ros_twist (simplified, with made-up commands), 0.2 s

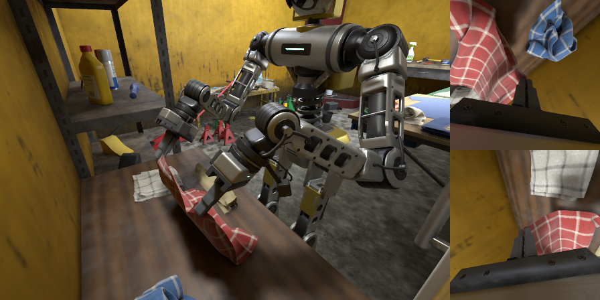R 570 -31 982, 67 12 -73, -74 -2 -68, 2. L 563 226 983, 63 -20 -75, 73 48 48, 2. Base. Camera 685 517 1269, -46 -76 -46, -85 52 -2

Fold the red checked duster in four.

right_twist: {linear: {x: 0.072, y: 0.001, z: -0.057}, angular: {x: 0.01, y: 0.13, z: 0.01}}
right_gripper: {position: 0.000}
left_twist: {linear: {x: 0.073, y: 0.004, z: -0.057}, angular: {x: 0.30, y: 0.04, z: -0.26}}
left_gripper: {position: 0.000}
cmd_vel: {linear: {x: 0.000, y: 0.000}, angular: {z: 0.00}}
